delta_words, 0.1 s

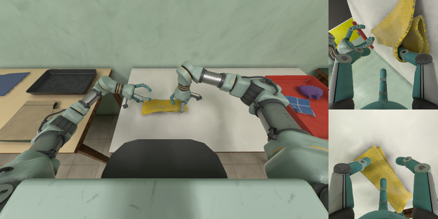R 98 533 407, 0 100 0, -85 0 -53, 66, tips 0 -41 147, 36 21 147, -35 21 146. L -100 504 454, 90 43 4, -43 90 -2, 67, tips 0 41 147, 36 -21 146, -36 -21 146. Base. Head 0 54. Camera 588, 0 82 58, 100 0 0

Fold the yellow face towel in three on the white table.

R right 0 open 1t500499499i500500500m500500500 L left 2 up 15 near 17 tipright 3 close 1t500500500i500500500m500500500 B500500500
